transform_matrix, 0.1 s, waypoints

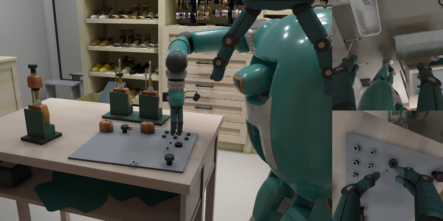R 346 -176 68, 1 0 -100, 4 100 0, 33, tips 0 -26 146, 12 25 147, -12 25 146. L 301 437 381, -1 0 -100, 82 -58 -1, 126, tips 0 75 145, 12 -74 147, -12 -74 147. Base. Camera 485 837 466, -10 -95 -31, -99 10 0
right matrix: -0.999 0.042 0.005 0.346 0.042 0.999 -0.002 -0.176 -0.005 -0.002 -1.000 0.068; gripper: 0.033; thumb: 0.000 -0.026 0.146; index: 0.012 0.025 0.147; middle: -0.012 0.025 0.146
left matrix: 0.577 0.817 -0.006 0.301 0.817 -0.577 0.004 0.437 0.000 -0.007 -1.000 0.381; gripper: 0.126; thumb: 0.000 0.075 0.145; index: 0.012 -0.074 0.147; middle: -0.012 -0.074 0.147
base: 0.000 0.000 0.000

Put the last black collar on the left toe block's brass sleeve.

right matrix: -0.999 0.046 0.005 0.338 0.046 0.999 0.000 -0.162 -0.005 0.000 -1.000 0.056
left matrix: 0.581 0.814 -0.002 0.300 0.814 -0.581 0.003 0.437 0.002 -0.003 -1.000 0.381
